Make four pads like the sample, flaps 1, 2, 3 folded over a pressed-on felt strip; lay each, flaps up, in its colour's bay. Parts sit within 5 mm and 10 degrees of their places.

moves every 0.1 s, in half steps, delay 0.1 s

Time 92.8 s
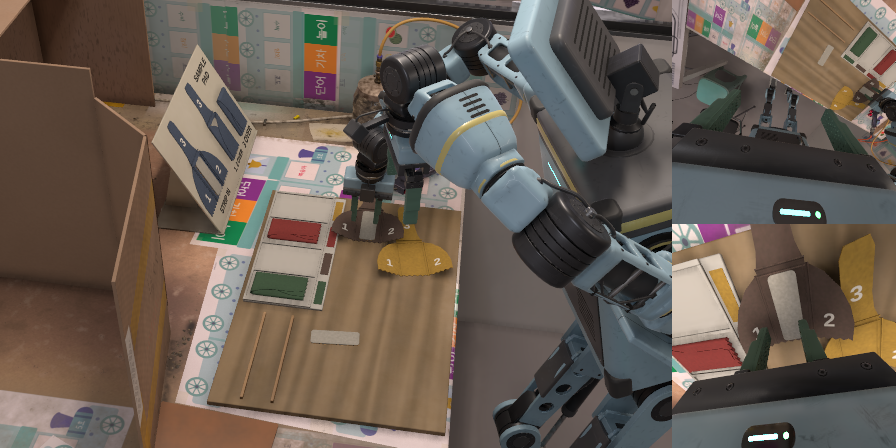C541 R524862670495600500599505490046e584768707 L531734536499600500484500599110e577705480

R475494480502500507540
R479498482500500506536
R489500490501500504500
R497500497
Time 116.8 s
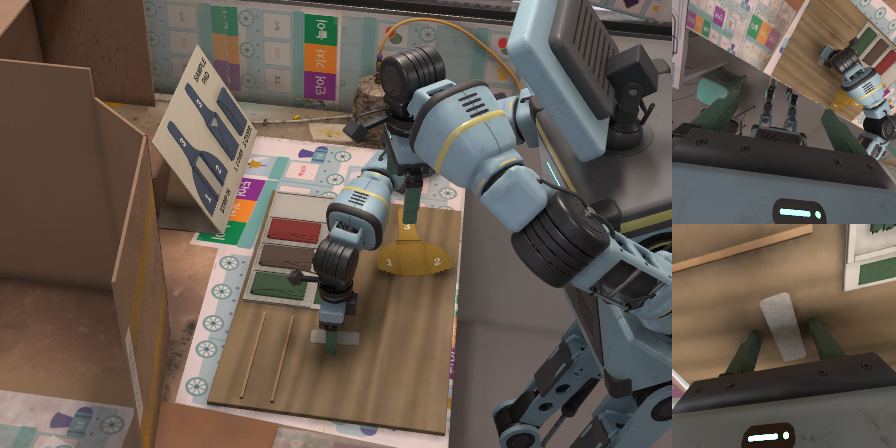C541 R508869585500600501512499599065e545794651 L531734536499600500484500599110e577705480

hold
R500504500498498499466
hold
hold
R501504498
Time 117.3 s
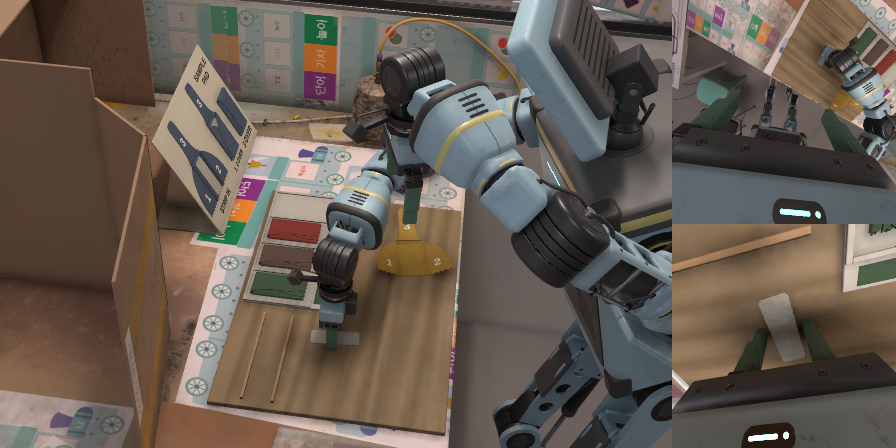C541 R508869586500600501511499599036e545794651 L531734536499600500484500599110e577705480

hold
hold
R501490498
R501466498
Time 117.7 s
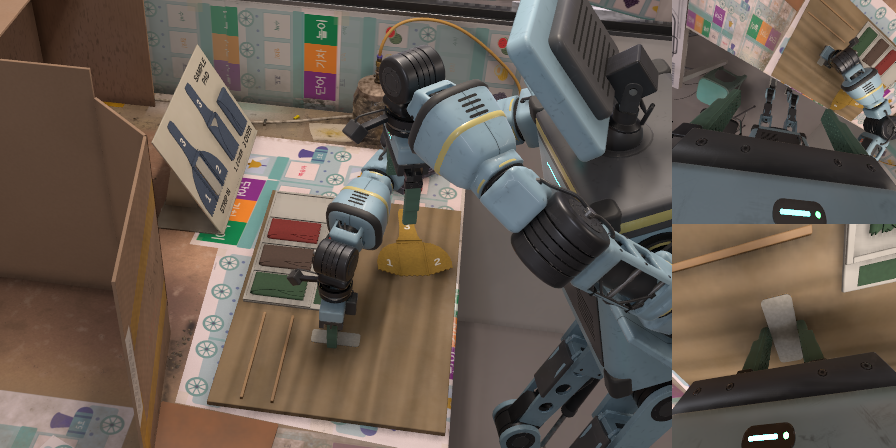C541 R508869585500600500511500599035e545794651 L531734536500600500484500599110e577705480

R510446514500514500500
R530440541500538500500
R546450566500552500500e523478583
R558466581501554498500e535480591
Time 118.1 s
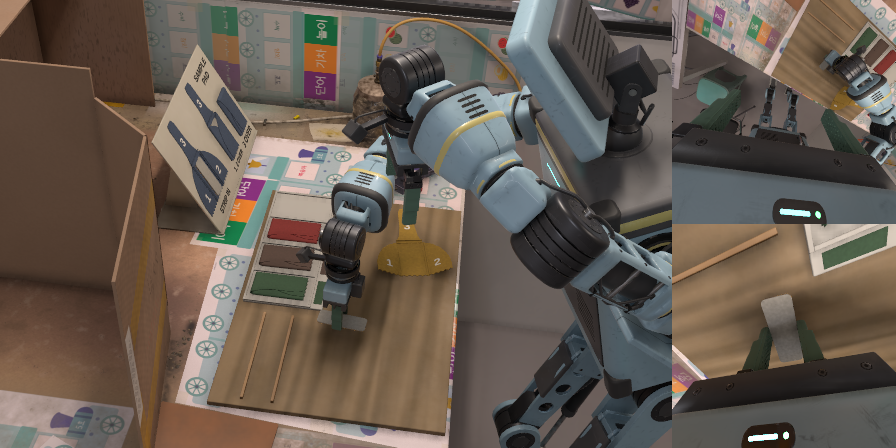C541 R514857593499600500534500594035e547790663 L531734536499600500484500599110e577705480

R562480587501552498500
R563486589501550498500
R565492590499550497500
R563496589499548497500
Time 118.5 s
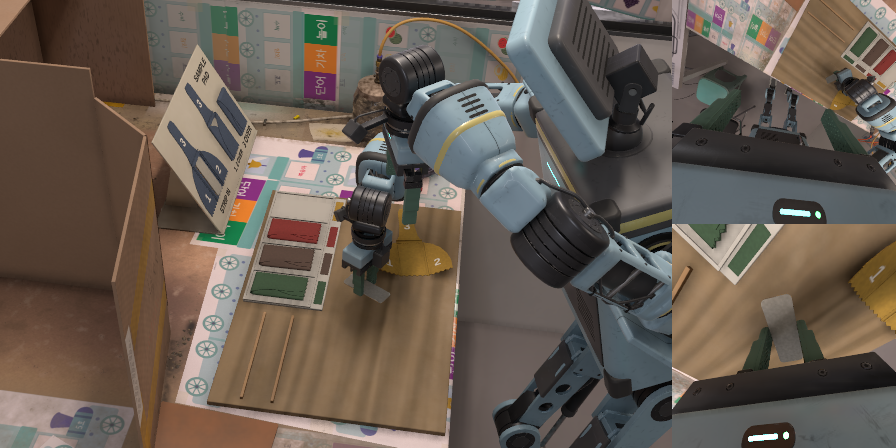C541 R525854610499600500563501577035e555787679 L531734536500600500484500599110e577705480

R563500589501548498500
R561502588501548498500
R563506589501550498500
R562512587501550498500
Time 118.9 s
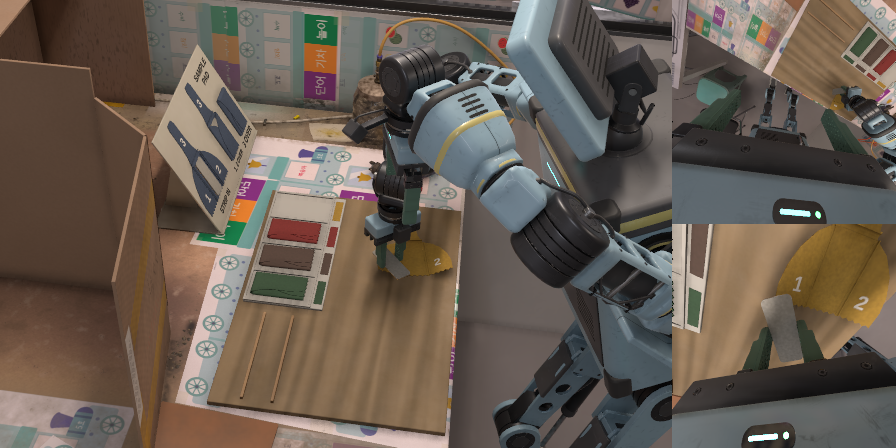C541 R540854633500600500589500545035e575780700 L531734536500600500484500599110e577705480

R558516581500550500500
R550522572500548500500
R535528551501538498500
R518532528501526498500
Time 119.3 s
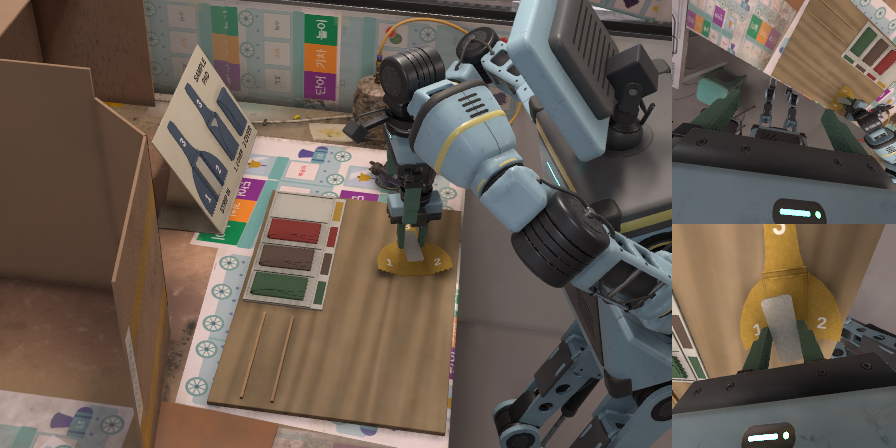C541 R551859648500600500599500512035e589772708 L531734536499600500484500599110e577705480

R505526510502514501500
R501512503
hold
R500500500
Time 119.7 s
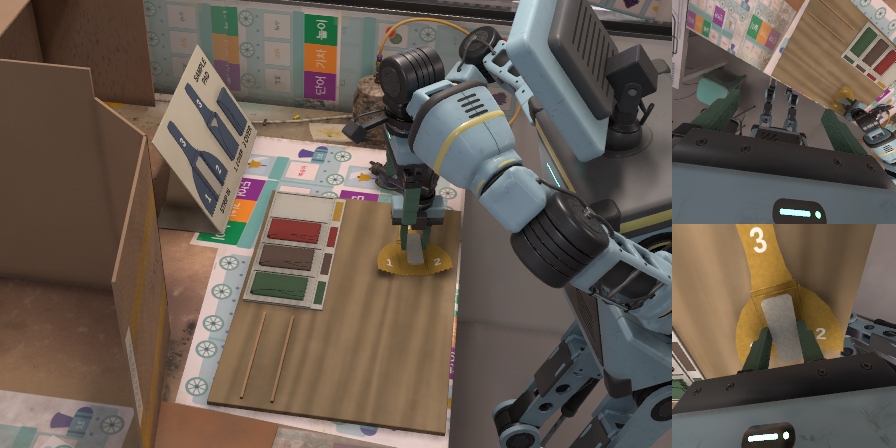C541 R552862649500600500600500506035e589773708 L531734536499600500484500599110e577705480

hold
R498508499
R495524496500498500500
R495530496
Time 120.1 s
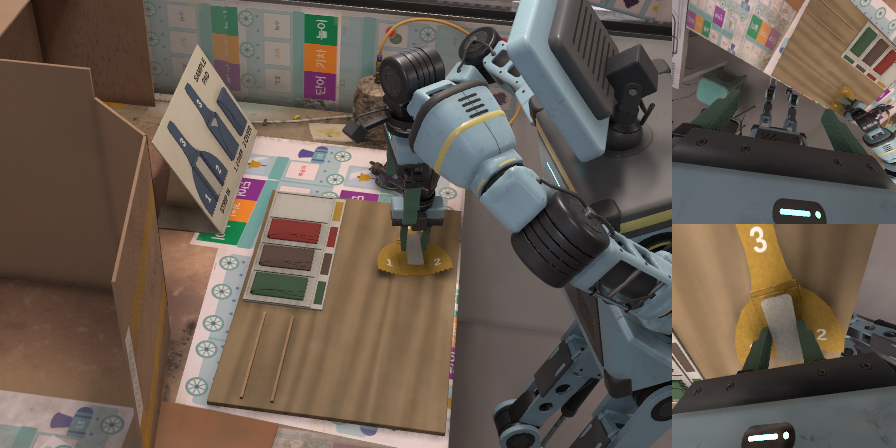C541 R551865649500600500600500506035e588774708 L531734536499600500484500599110e577705480

R499528497498498499500
R500518500
R500508500
hold
